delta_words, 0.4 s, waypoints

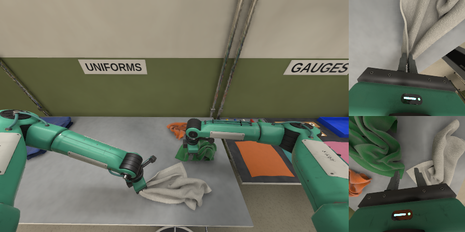R 90 595 367, 0 100 -2, 1 -2 -100, 41. L -164 633 217, 0 100 0, 54 0 -84, 5. Base. Head 0 40. Camera 1506, 0 64 76, 100 0 0

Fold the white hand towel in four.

R left 42 down 18 near 2 tipnear 2 ccw 12 close 1 L left 1 tipaway 0 close 5 B500500500
